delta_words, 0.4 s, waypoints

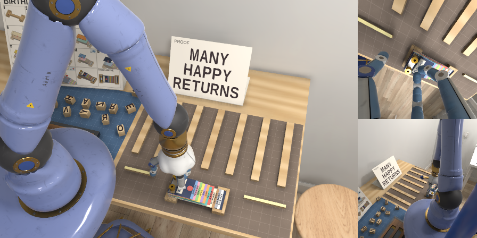R -57 822 451, 0 100 0, 95 0 -32, 45, tips 0 -74 147, 8 5 147, -7 4 147. Base. Camera 896, -6 78 62, 100 7 0

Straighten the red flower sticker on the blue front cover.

R right 29 down 13 near 14 cw 6 close 1t500500500i499499500m500500500
